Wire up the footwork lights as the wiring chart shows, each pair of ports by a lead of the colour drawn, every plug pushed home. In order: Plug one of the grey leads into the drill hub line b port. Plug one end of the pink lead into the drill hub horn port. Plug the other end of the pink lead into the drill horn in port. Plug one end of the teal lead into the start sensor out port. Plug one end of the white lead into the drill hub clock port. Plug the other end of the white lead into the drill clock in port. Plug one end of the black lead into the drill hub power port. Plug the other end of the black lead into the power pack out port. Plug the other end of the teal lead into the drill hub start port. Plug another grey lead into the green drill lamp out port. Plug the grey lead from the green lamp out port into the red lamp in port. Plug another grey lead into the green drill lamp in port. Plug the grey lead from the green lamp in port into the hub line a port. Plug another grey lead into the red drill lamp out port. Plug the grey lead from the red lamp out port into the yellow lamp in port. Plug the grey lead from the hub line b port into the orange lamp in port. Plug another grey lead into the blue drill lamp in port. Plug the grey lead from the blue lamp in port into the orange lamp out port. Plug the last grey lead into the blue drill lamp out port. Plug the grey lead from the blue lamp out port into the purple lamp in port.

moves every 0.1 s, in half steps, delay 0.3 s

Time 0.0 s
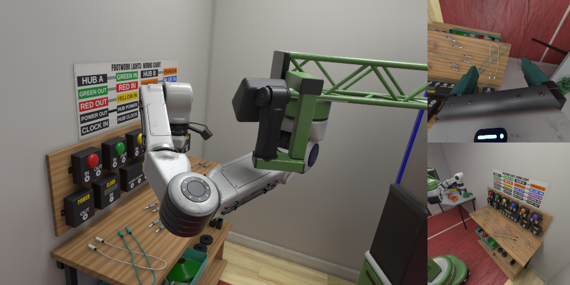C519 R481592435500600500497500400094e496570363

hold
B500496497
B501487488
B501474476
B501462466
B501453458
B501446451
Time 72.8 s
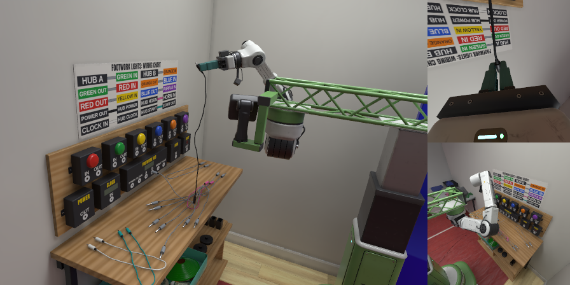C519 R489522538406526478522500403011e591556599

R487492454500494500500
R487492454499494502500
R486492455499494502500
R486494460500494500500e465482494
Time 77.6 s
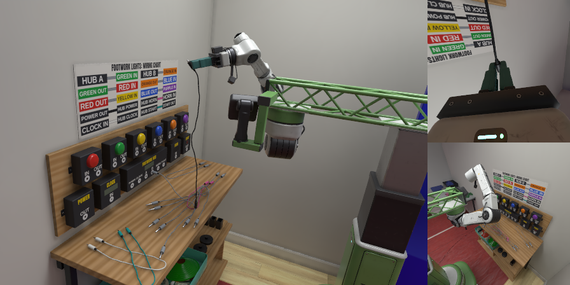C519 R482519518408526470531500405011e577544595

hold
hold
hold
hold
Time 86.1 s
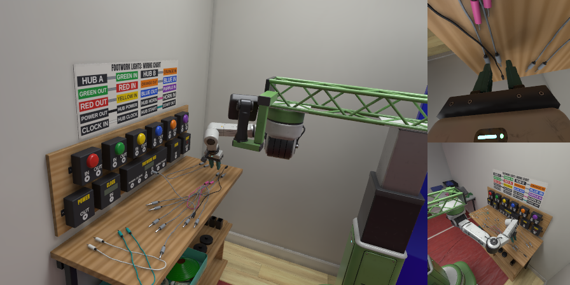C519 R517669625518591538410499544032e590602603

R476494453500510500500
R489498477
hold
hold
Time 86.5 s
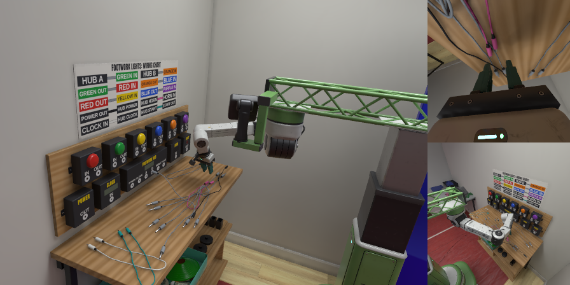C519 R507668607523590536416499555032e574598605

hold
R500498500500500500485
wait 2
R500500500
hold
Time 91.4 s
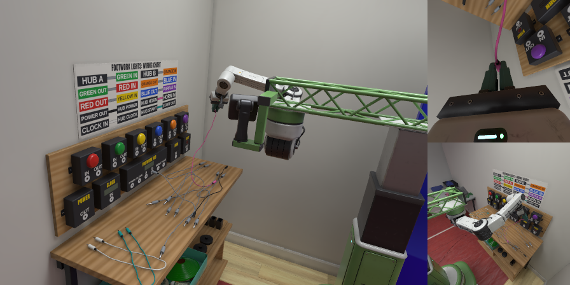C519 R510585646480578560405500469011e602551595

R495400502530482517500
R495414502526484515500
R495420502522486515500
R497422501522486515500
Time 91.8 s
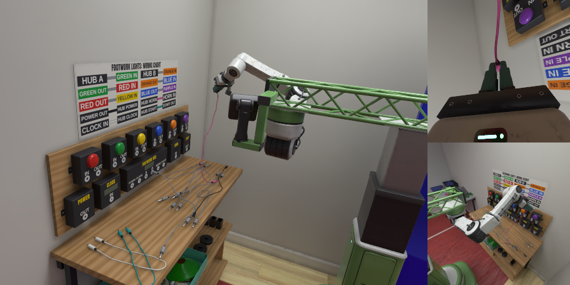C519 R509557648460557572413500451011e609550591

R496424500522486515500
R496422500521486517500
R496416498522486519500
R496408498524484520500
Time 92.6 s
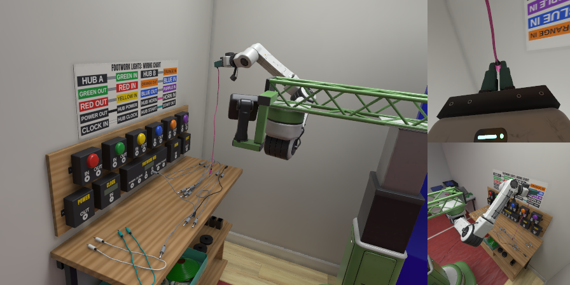C519 R507523648435520573425500434011e615552590

R498470499507494508500e493506505
R498490499e496502503
hold
hold
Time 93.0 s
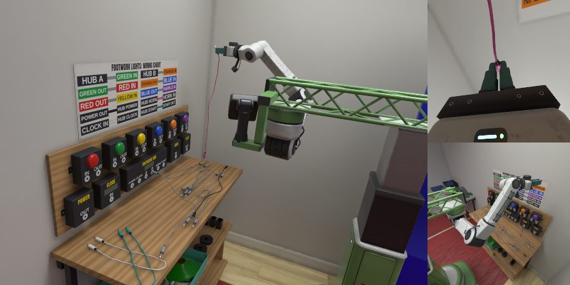C519 R507506648426502567433500426011e613556592

hold
hold
hold
hold
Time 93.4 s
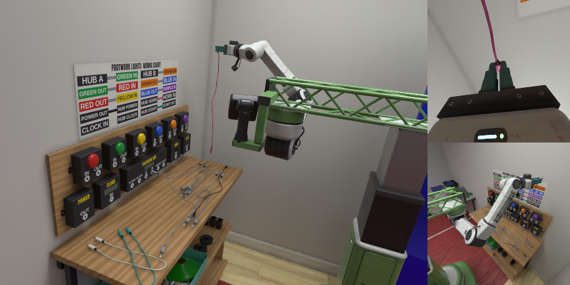C519 R506504648425500566434500425011e613556592

hold
hold
hold
hold
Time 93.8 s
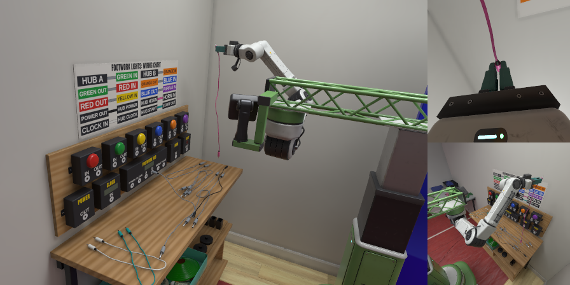C519 R506504648425500566434500425011e613556592

hold
hold
hold
hold
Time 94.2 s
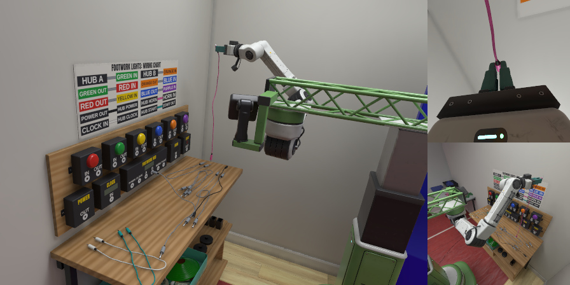C519 R506504648425500566434500425011e613556592

hold
hold
hold
hold
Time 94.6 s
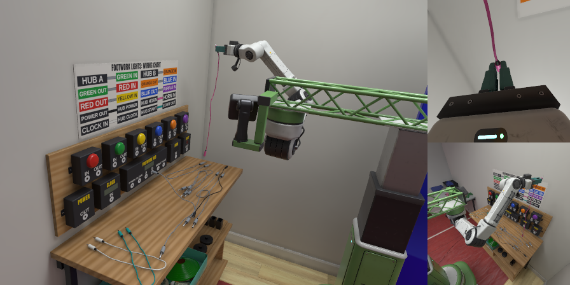C519 R506504648425500566434500425011e613556592

hold
hold
hold
hold
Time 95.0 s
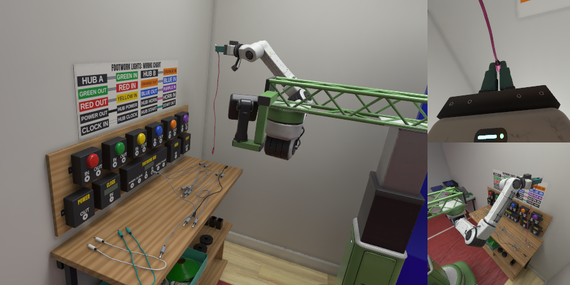C519 R506504648425500566434500425011e613556592

hold
hold
hold
hold
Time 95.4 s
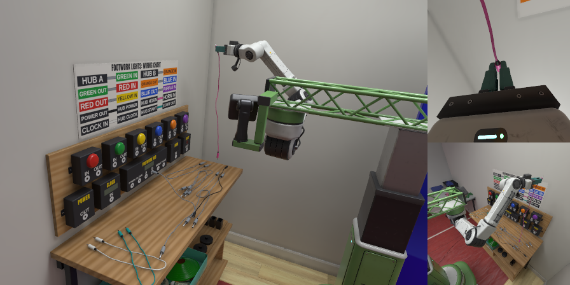C519 R506504648425500566434500425011e613556592

hold
hold
hold
hold
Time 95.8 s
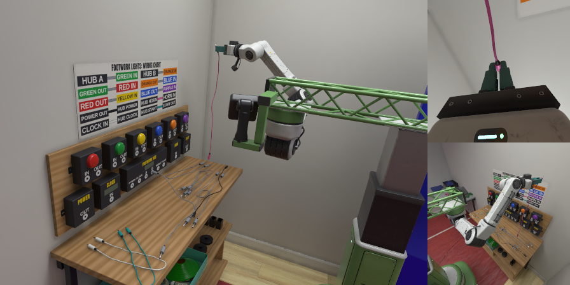C519 R506504648425500566434500425011e613556592

hold
hold
hold
hold
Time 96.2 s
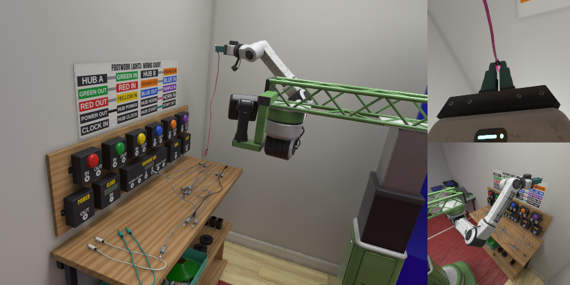C519 R506504648425500566434500425011e613556592

hold
hold
hold
hold
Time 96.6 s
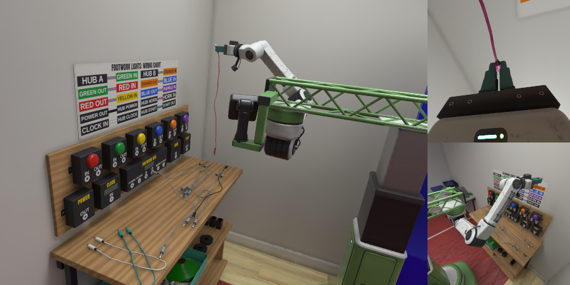C519 R506504648425500566434500425011e613556592

hold
hold
hold
hold
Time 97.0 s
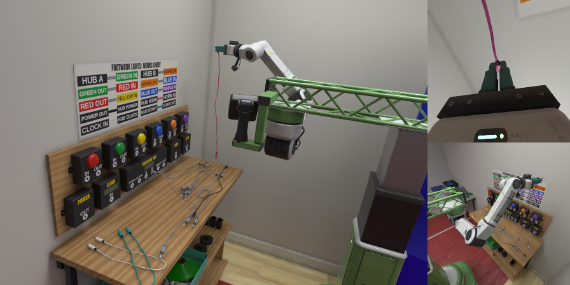C519 R506504648425500566434500425011e613556592

hold
hold
hold
hold
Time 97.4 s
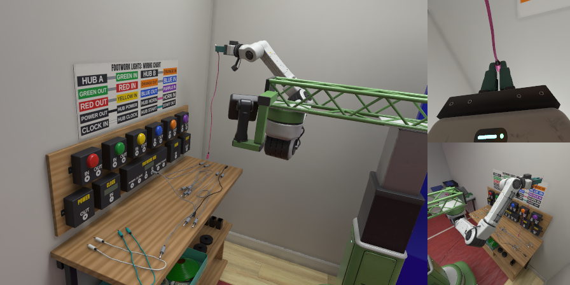C519 R506504648425500566434500425011e613556592

hold
hold
hold
hold
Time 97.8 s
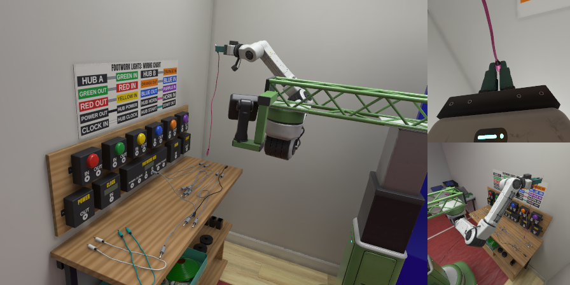C519 R506504648425500566434500425011e613556592

hold
hold
hold
hold
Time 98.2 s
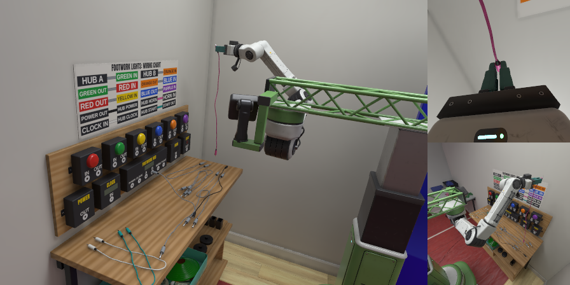C519 R506504648425500566434500425011e613556592

hold
hold
hold
hold
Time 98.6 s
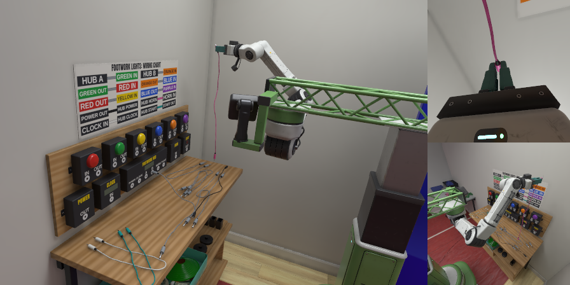C519 R506504648425500566434500425011e613556592

hold
hold
hold
hold
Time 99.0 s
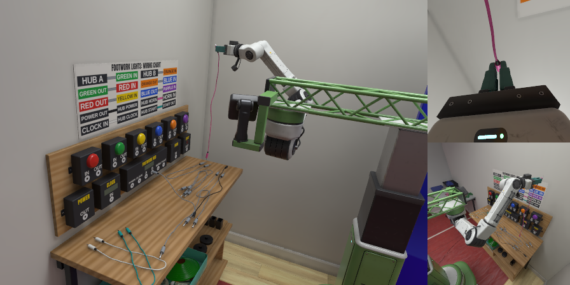C519 R506504648425500566434500425011e613556592

hold
hold
hold
hold
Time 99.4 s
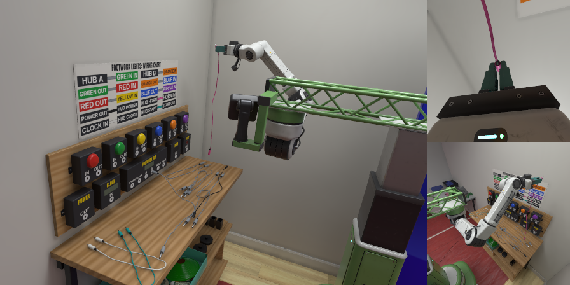C519 R506504648425500566434500425011e613556592

hold
hold
hold
hold
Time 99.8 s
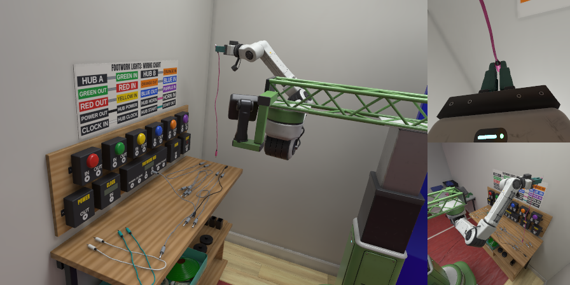C519 R506504648425500566434500425011e613556592

hold
hold
hold
hold
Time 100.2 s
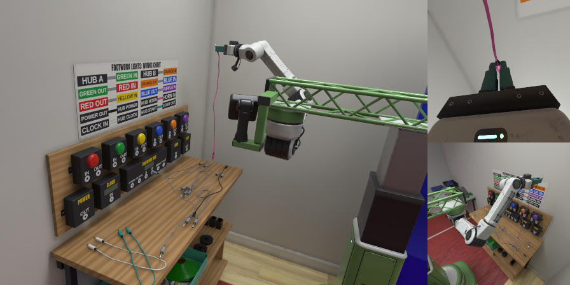C519 R506504648425500566434500425011e613556592

hold
hold
hold
hold
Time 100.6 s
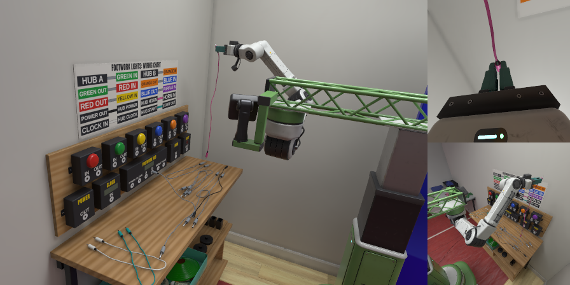C519 R506504648425500566434500425011e613556592

hold
hold
hold
hold
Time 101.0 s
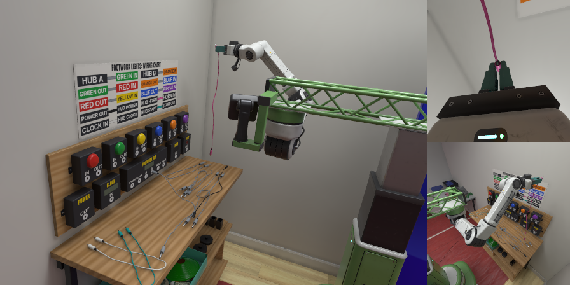C519 R506504648425500566434500425011e613556592

hold
hold
hold
hold
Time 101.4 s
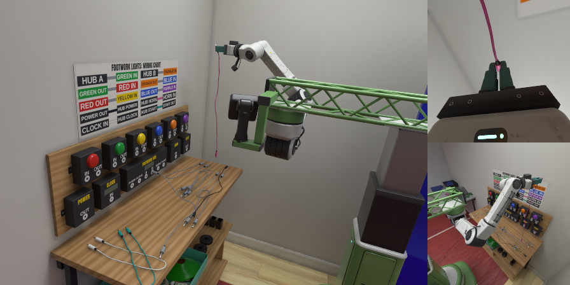C519 R506504648425500566434500425011e613556592

hold
hold
hold
hold
